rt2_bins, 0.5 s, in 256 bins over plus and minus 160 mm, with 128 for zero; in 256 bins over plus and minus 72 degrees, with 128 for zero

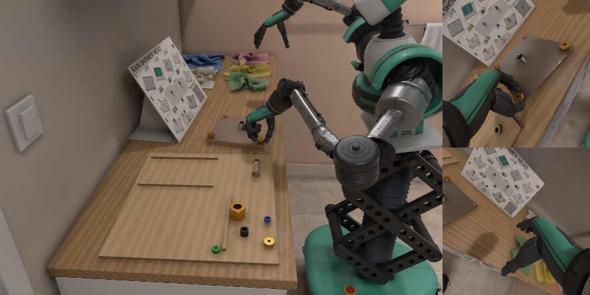R 400 -328 239, 0 0 -100, 100 0 0, 96, tips 15 -12 123, 21 106 124, 4 106 125, -13 107 122, -28 104 102. L 438 76 38, -1 -1 -100, -87 49 0, 24, tips 17 -27 124, 23 -65 125, 6 -66 125, -9 -40 62, -21 -40 56. Base. Camera 446 1185 625, 10 -87 -49, -100 -10 -3

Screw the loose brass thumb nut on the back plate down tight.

0 128 128 128 128 128 128 0 128 128 128 128 128 128 128 128 128 128 128 128 128 128 128 129 128 128 128 128 177 251 128 107 120 127 139 124 128 137 124 128 128 128 128 129 128 128 128 128
